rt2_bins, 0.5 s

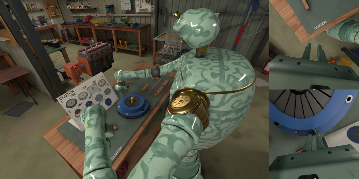R 562 -161 59, 0 0 -100, 42 91 0, 14. L 347 349 208, 0 0 -100, -79 -62 0, 21. Base. Camera 60 553 750, 38 -71 -59, -90 -43 -7

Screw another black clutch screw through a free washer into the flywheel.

0 116 137 128 128 128 128 223 128 128 128 128 128 128 206 128 128 128
